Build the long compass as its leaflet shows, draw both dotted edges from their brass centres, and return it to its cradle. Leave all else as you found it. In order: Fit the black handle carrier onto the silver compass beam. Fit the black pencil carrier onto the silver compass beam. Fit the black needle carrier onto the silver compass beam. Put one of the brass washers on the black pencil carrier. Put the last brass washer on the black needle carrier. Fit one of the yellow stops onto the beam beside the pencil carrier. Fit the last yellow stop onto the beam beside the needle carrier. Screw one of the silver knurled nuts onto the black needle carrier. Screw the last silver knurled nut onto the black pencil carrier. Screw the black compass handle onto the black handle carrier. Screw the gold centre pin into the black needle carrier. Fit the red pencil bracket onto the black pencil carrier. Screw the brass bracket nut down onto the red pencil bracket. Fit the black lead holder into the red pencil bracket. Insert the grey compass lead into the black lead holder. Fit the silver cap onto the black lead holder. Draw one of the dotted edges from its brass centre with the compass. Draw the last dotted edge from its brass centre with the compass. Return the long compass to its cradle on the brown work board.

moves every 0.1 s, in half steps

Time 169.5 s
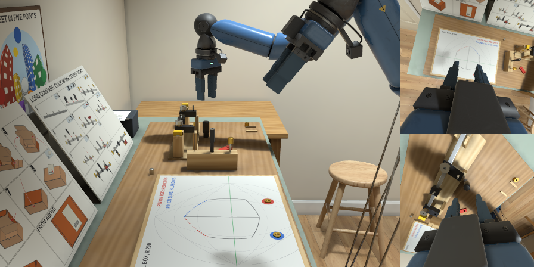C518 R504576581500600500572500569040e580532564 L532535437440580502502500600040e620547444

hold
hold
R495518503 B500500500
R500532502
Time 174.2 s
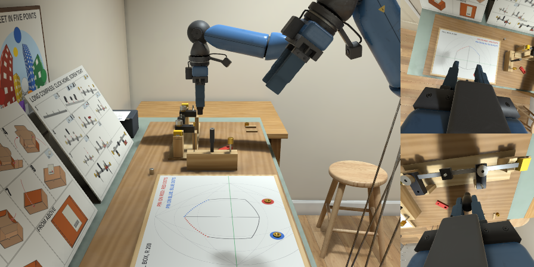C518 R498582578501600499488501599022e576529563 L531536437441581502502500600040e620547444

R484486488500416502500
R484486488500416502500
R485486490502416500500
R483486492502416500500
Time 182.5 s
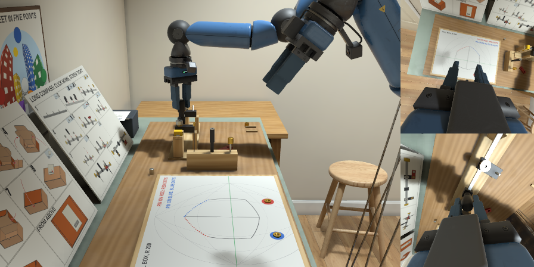C518 R483581568500600499575500567029e563517560 L531536437441581502502500600040e620547444

R500498500500384500500
R500500500502384500500
R500500500502384500500
R500500500500384500500
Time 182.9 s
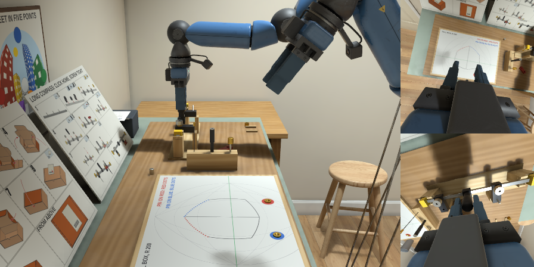C518 R483581568500600500496500600029e563517560 L531536437441581502502500600040e620547444

R500498500500382500500
R502500500500382500500
R502500500500384500500
R500500500500384500500
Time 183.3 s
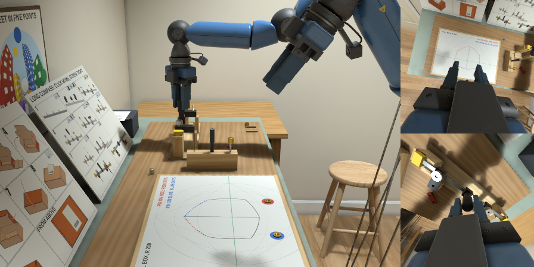C518 R483581568500600500420500560029e563517560 L531536437441581502502500600040e620547444

R500498500502384500500
R500498500502384500500
R500500500500384500500
R500500500500382500500
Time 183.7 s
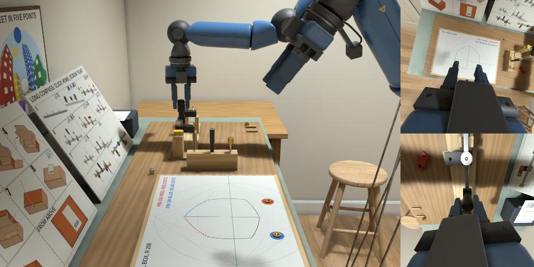C518 R483581568500600500403500476029e563517560 L531536437441581502502500600040e620547444

R500500500500384500500
R500500500500384500500
R500498500500390500471
R500498500500432500500
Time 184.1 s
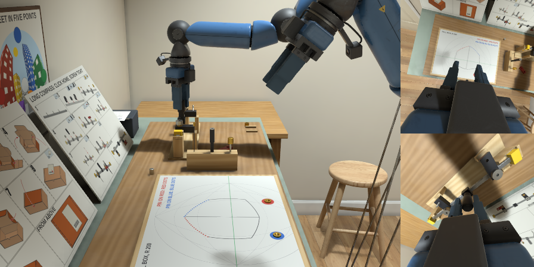C518 R483581568500600500456500410029e563517560 L531536437441581502502500600040e620547444

hold
hold
R502500500500500500500
hold
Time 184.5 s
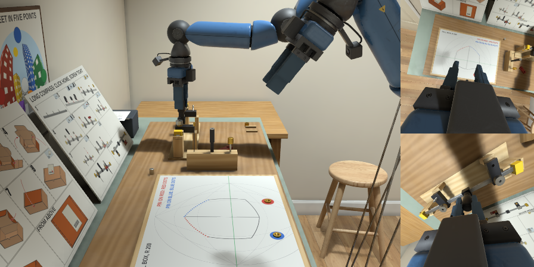C518 R483581568500600500465500406022e563517560 L531536437441581502502500600040e620547444

R502500500500508500500
R500500500500548500500
R500500500500592500500
R500500500500612500500
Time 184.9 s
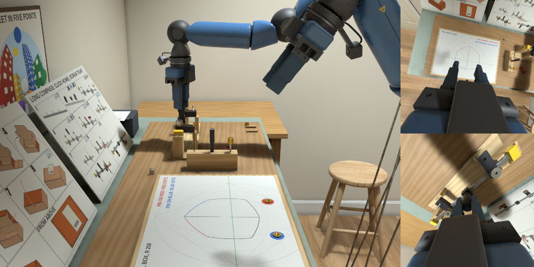C518 R483581568500600500434500425022e563517560 L531536437441581502502500600040e620547444

R500500500500616500500
R500500500500618500500
R500500500500618500500
R500500500500616500500
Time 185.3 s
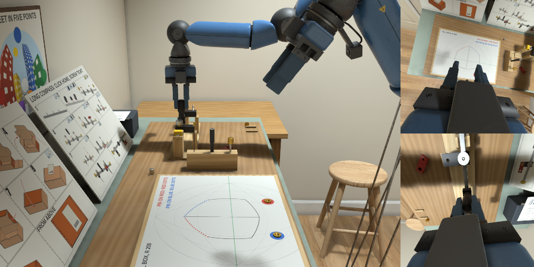C518 R483581568500600501400500504022e562516560 L531536437441581502502500600040e620547444

R500500500500616500500
R500500500500616502500
R500500500500616502500
R500500500500618500500
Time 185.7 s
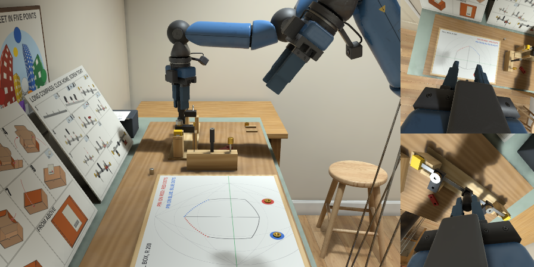C518 R483581568500600500440500580022e563517560 L531536437441581502502500600040e620547444

R500500500500618500500
R500500500500616500500
R500500500500616502500
R500500500500616502500
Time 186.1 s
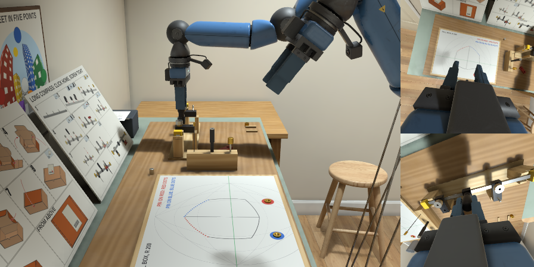C518 R483581568501600500524500597022e562516560 L531536437441581502502500600040e620547444

R500500500500616500500
R500500500500616500500
R500500500500618500500
R500500500500618500500
